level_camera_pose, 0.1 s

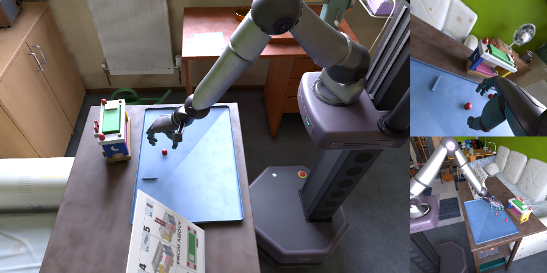R -149 810 632, -5 100 1, -96 -5 28, 58, tips 15 10 124, 24 83 125, 6 84 125, -10 40 66, -22 39 60. Base. Camera 872, -1 77 63, 100 1 0
R463702408495600501404495528058t500500500i500500500m500500500r500500500l500500500 B500500500

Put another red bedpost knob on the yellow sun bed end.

R463703408495600501404495528058
